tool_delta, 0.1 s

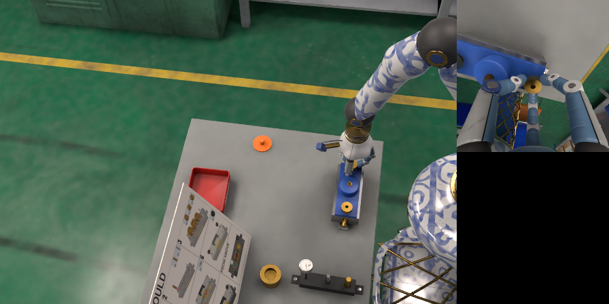R 211 1487 852, 1 100 0, 40 0 92, 23, tips 0 -20 147, 17 11 146, -16 9 146. Base. Camera 1558, -7 85 52, 100 9 0

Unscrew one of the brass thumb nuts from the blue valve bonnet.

R500500500500500446485t500508497i490492495m511495495
